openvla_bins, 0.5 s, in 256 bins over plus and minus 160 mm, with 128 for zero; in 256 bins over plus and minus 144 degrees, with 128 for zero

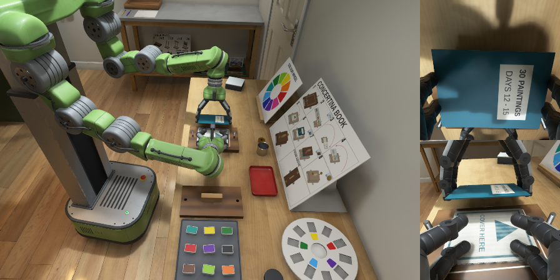R 11 -15 1031, 6 -35 93, 100 7 -4, 50, tips 18 -33 147, 18 33 146, -18 33 147, -18 -33 147. L 14 -91 1103, -4 89 46, 100 5 -1, 125, tips 18 73 146, 18 -68 148, -18 -68 147, -18 72 146. Base. Camera 1539, 3 -73 -68

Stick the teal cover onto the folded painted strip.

128 128 128 128 128 128 101 128 128 128 128 128 128 128 128 128 128 128 127 127 135 125 128 128 128 223 128 128 128 128 127 128 128 128 128 128 128 128 128 128 128
